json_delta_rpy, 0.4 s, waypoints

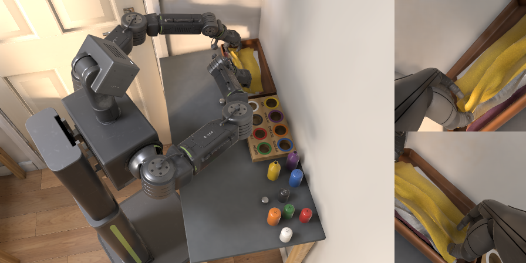R 601 79 47, 5 9 -99, 93 -36 1, 15, tips 13 20 104, 13 58 105, 5 36 62, -8 34 55, -18 33 50. L 688 243 45, 6 8 -99, -90 44 -2, 16, tips 13 -20 105, 13 -59 105, 5 -37 62, -8 -34 56, -18 -33 50. Base. Camera -55 -671 1311, 26 46 -85, 81 -58 -6

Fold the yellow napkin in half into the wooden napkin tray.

{"right": {"position": {"x": -1.5, "y": 2.3, "z": -8.0}, "rotation": {"roll": -0.1, "pitch": 0.0, "yaw": 0.8}, "thumb": {"thumb_x": 0.1, "thumb_y": -0.4, "thumb_z": 0.0}, "index": {"index_x": -0.1, "index_y": -0.2, "index_z": 0.0}, "middle": {"middle_x": -0.1, "middle_y": 0.1, "middle_z": -0.1}, "ring": {"ring_x": 0.0, "ring_y": -0.1, "ring_z": 0.0}, "little": {"little_x": 0.2, "little_y": 0.0, "little_z": 0.0}}, "left": {"position": {"x": -0.9, "y": 0.4, "z": -7.9}, "rotation": {"roll": 0.2, "pitch": 0.4, "yaw": 0.0}, "thumb": {"thumb_x": -0.1, "thumb_y": -0.1, "thumb_z": 0.0}, "index": {"index_x": -0.1, "index_y": 0.0, "index_z": 0.0}, "middle": {"middle_x": 0.0, "middle_y": 0.0, "middle_z": 0.1}, "ring": {"ring_x": 0.0, "ring_y": -0.1, "ring_z": -0.5}, "little": {"little_x": -0.2, "little_y": 0.0, "little_z": -0.2}}, "base": {"forward": 0.0, "left": 0.1, "turn_left": 0.0}}
